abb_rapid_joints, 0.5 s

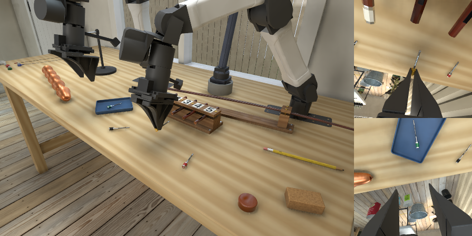R joints 0 11 91 64 91 9, 398 -298 927, 24 -2 -97, 15 99 1, 60. L joints 41 38 69 55 104 37, 427 0 852, 38 0 -92, 3 100 1, 7. Camera 830 306 1152, -74 -46 -48, -53 85 0
T_ROB_R: MoveAbsJ [-0.1,10.6,90.9,64.4,91.4,8.6], vmax, fine, tool0;
T_ROB_R: g_MoveTo 60.5;
T_ROB_L: MoveAbsJ [41.3,38.0,69.4,55.2,104.5,37.4], vmax, fine, tool0;
T_ROB_L: g_MoveTo 7.3;

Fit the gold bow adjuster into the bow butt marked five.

T_ROB_L: MoveAbsJ [34.6,28.1,84.9,48.2,99.2,24.9], vmax, fine, tool0;
T_ROB_L: g_MoveTo 0.0;
